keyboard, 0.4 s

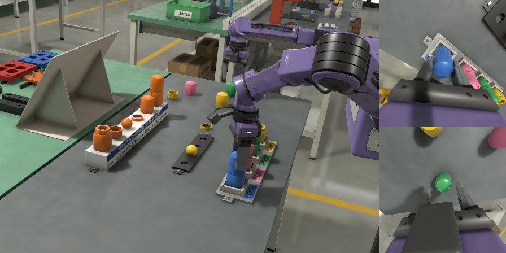R 237 601 1799, 0 100 0, -94 0 35, 66. L 184 588 1064, 0 100 -1, -14 1 99, 46. Base. Camera 682, 4 42 90, 100 -9 0

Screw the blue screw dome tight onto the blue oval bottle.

L> e47 x9
